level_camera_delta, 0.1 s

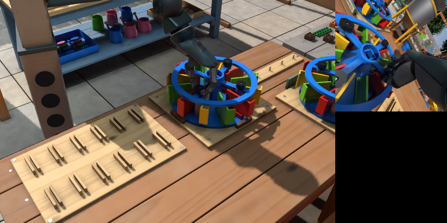R 89 574 802, -8 99 -14, 86 0 -51, 14, tips 18 33 123, 26 59 124, 3 65 125. Base. Camera 680, 0 64 77, 100 0 0

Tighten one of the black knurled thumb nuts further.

R496499502500500500486t501533484i493480491m501484494
